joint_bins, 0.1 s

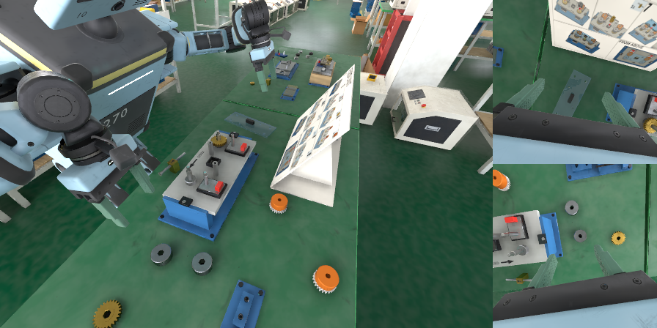R joints 128 69 -74 134 -84 98 60, 402 -287 185, 22 1 -98, 9 -100 1, 71. L joints 107 63 -51 121 -97 105 53, 480 320 196, 31 0 -95, 1 -100 0, 110. Torso joints 349. Base. Camera 683 -446 533, -25 68 -69, 93 36 2

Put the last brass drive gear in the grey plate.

122 140 127 128 121 125 128 164 128 128 128 128 128 128 128 255 128 128 128 128
